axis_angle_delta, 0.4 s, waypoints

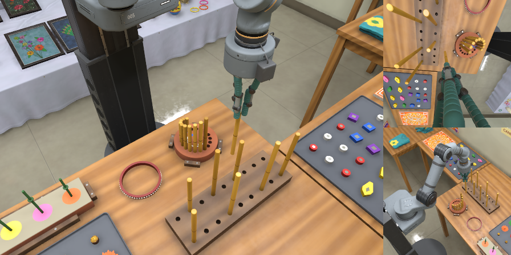R 586 -6 242, 2 -1 -100, -71 -70 -1, 11. Base. Camera 879 -428 752, -49 44 -75, 67 74 -1

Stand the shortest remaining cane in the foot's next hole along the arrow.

position: -7.8 -1.6 -2.2; rotation: 0.35 0.94 -0.02 0.8; gripper: 0.7
